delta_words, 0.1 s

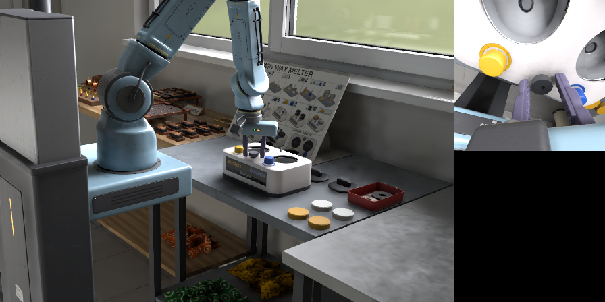R 67 460 1495, 1 100 0, 98 -1 -18, 34. Base. Camera 556, 1 29 96, 100 -2 0

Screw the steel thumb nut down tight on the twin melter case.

R right 1 near 9 ccw 30
